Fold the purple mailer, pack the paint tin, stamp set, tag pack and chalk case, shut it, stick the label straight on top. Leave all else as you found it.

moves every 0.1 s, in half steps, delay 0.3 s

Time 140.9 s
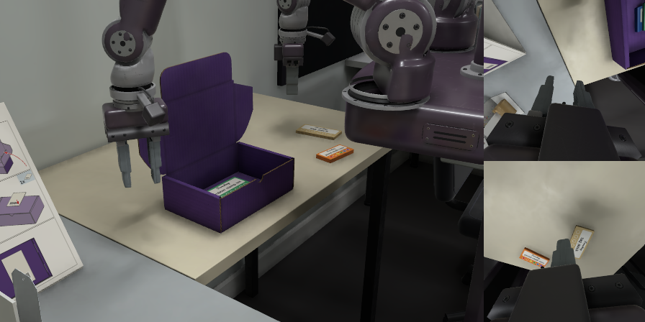C524 R533607592500600500496500600000e560489570 L459602459500600500595500531036e496485458

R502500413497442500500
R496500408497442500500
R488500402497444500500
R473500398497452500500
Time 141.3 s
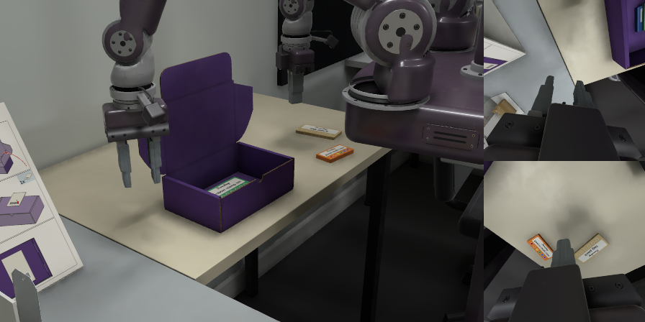C524 R533607573500600501454499589000e559486560 L459602459500600500595500531036e496485458

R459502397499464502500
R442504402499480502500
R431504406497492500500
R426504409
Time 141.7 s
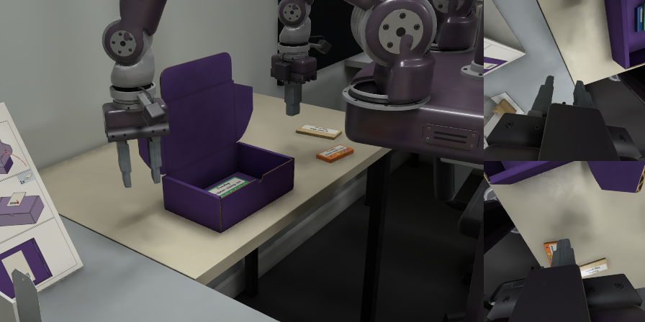C524 R528607554500600501428500569000e556485550 L459602459500600500595500531036e496485458

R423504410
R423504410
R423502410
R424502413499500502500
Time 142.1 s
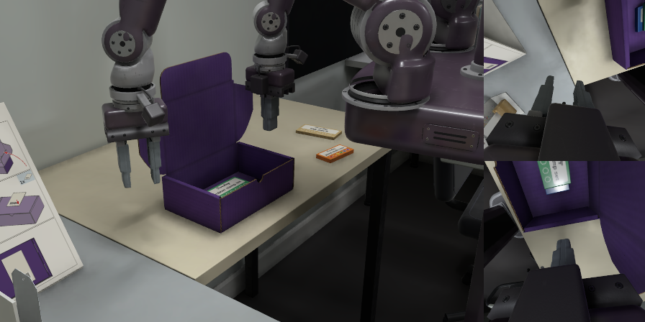C524 R511608532501600501424500565000e547491534 L459602459500600500595500531036e496485458

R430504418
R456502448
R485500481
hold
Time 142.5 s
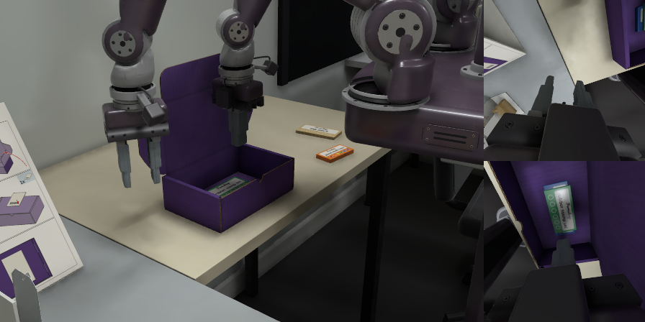C524 R495609513501600501424500565000e540500523 L459602459500600500595500531036e496485458

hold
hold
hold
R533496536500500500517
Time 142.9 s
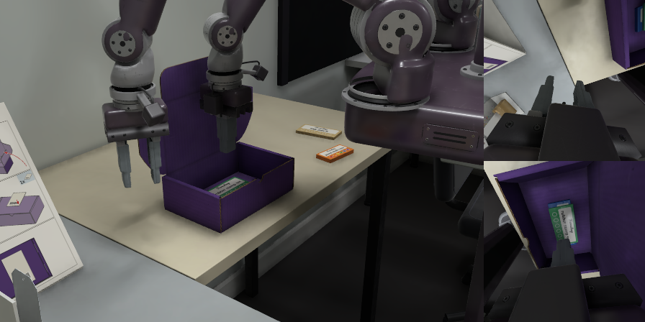C524 R493609511500600500424500565000e539501522 L459602459500600500595500531036e496485458

R565494573500500500534
R581492588
R582492589500500500517
R579494587
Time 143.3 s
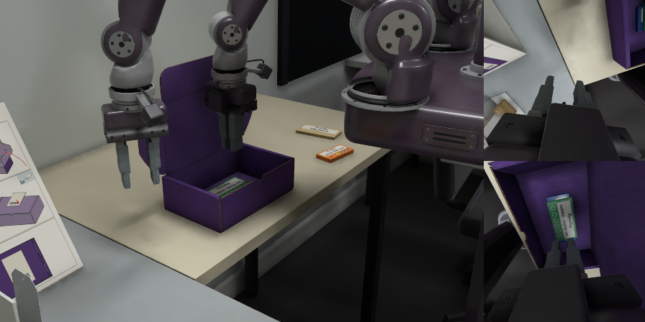C524 R497609516500600500424500565028e540500523 L459602459501600500595500531036e496485458

R578494586500500500517
R578494586
R576494587501504498512
R569494594501514498500
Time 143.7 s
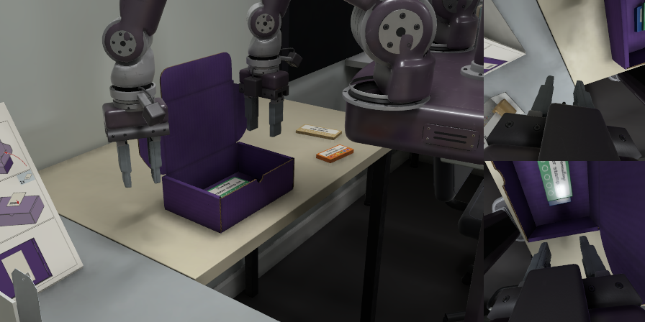C524 R513608535499600499424500565065e548491534 L459602459500600500595500531036e496485458

R558494601501524498500
R540496602502538497500
R525498601502550497500
R513498594503556500500
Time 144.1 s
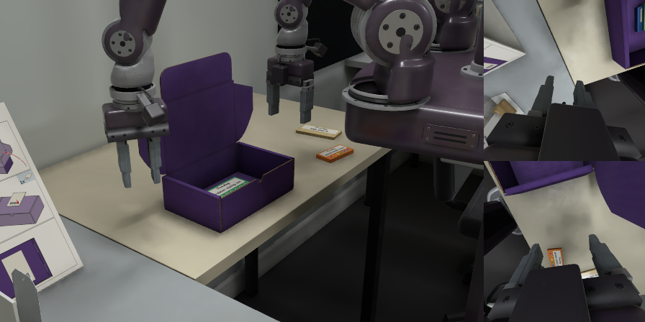C524 R528607554499600499428500570080e555486547 L459602459500600500595500531036e496485458

R507498589503556500500
R504500586503556500500
R502500585503556500500
R501498584501556498500
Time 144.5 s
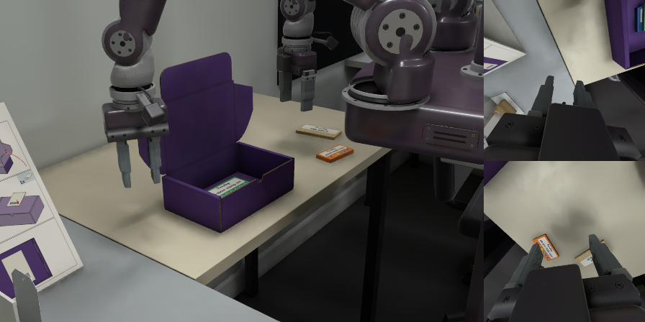C524 R533607575499600499458501591080e559486560 L459602459500600500595500531036e496485458

R501498584501558498500
R502498585503556500500
R502500585503556500500
R499506586503558500500
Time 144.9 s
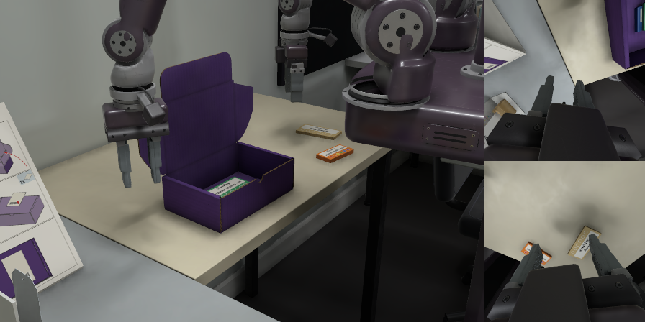C524 R533607593500600499498501600080e561489570 L459602459500600500595500531036e496485458

R500518581503554500500
R501544557503536500500
R502562527503518500500
R501546508
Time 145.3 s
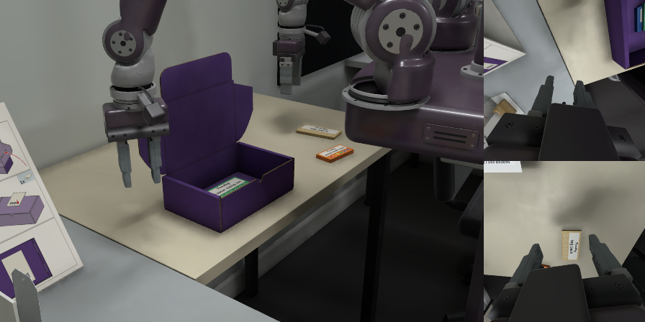C524 R533608611500600499540501592080e562493580 L459602459500600500595500531036e496485458

R500514503502502501500
hold
R501498498
hold
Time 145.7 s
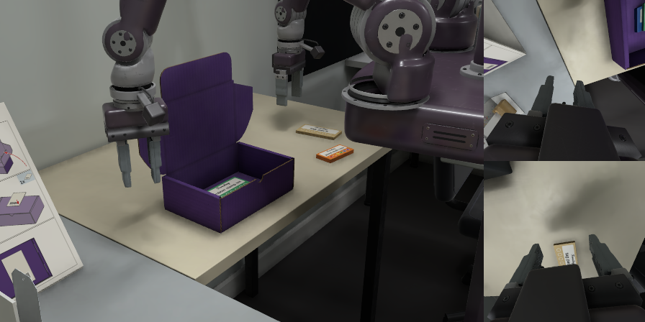C524 R533617617500600500551500586080e560503586 L459602459500600500595500531036e496485458

hold
R537510475
R573522448
R588526436
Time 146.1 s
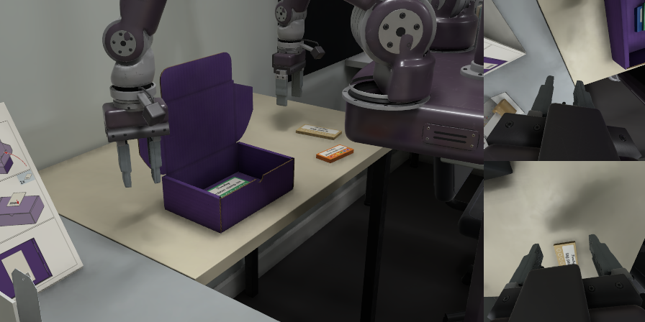C524 R533617617500600500551500586080e560503586 L459602459500600500595500531036e496485458

R581524441
R549514462
R518504486
hold
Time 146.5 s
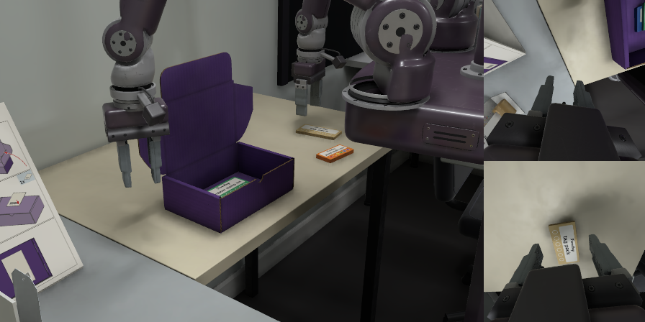C524 R547622606500600500551500586080e564501585 L460601459500600500595500531036e496485458

hold
R501530498500502500500
R501558498
R502556501500502500500
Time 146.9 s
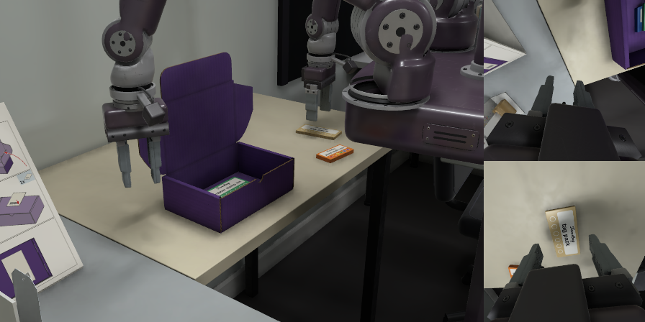C524 R551624603500600500551500586080e566500585 L459602459500600500595500531036e496485458

R502540501
R500522500
R501506498500500500460
R501498498500500500460
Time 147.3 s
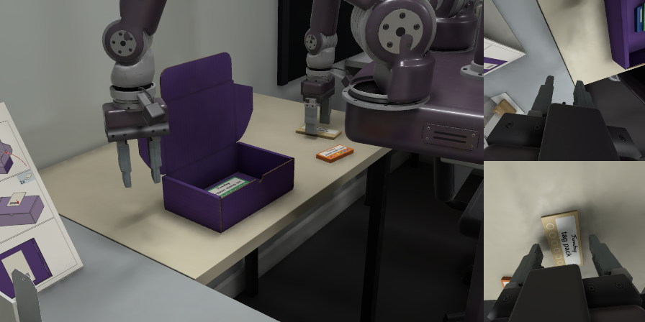C524 R551635603500600500552500585080e563510588 L459602459500600500595500531036e496485458

R503498500502500501460
R503498500502500501490
R501498498500500500490
R500498500500500500490
